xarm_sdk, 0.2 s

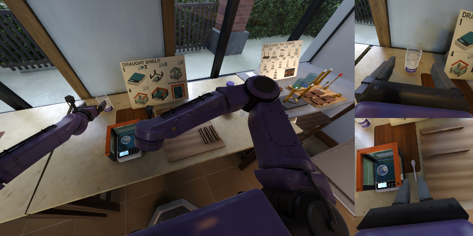R 429 6 146, 55 3 -83, 6 -100 0, 24. L 728 289 140, 95 -9 -31, -9 -100 0, 94. Base. Head -16 49. Camera 124 -21 590, 63 -18 -75, -28 -96 0
right.set_servo_cartesian([428.7, 6.4, 145.5, 179.8, -33.4, 3.6])
right.set_gripper_position(214)
left.set_servo_cartesian([727.6, 288.8, 140.1, -179.3, -72.1, -5.9])
left.set_gripper_position(847)
base.move(0.0, 0.0, 0.0)
head.move(-16.0, 49.0)

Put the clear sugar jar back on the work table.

right.set_servo_cartesian([425.9, 6.4, 162.5, 180.2, -30.4, 3.3])
left.set_servo_cartesian([717.2, 290.0, 153.7, -179.5, -72.0, -5.9])
left.set_gripper_position(850)
head.move(-15.8, 48.9)
